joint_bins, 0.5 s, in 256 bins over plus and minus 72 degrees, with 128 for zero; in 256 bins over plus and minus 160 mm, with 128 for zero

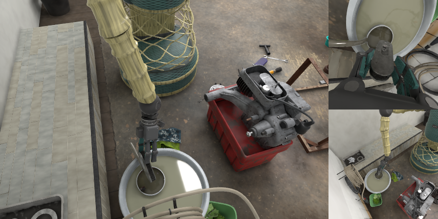R joints 104 8 12 97 39 34 29, 802 -230 305, 52 -20 -83, 85 26 46, 56. Torso joints 319. Camera 1211 -259 1193, -57 14 -81, 24 97 0

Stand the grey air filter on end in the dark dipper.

115 126 129 112 127 125 127 106 128
